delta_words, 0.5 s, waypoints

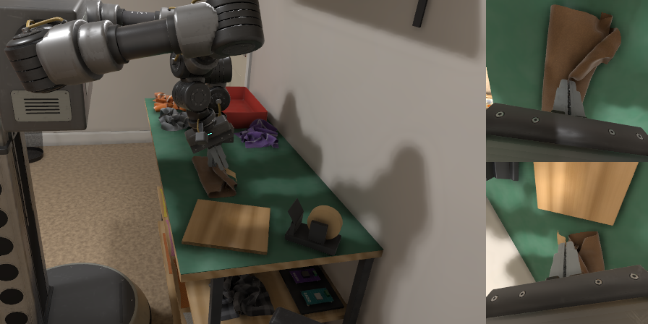R -13 493 979, 41 91 11, -88 42 -22, 1. L -47 564 1129, 0 100 0, 97 0 25, 2. Base. Camera 608, 4 44 90, 100 -8 0

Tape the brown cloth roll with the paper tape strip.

R right 0 tipaway 0 close 1 L left 4 down 5 near 1 close 2 B500500500
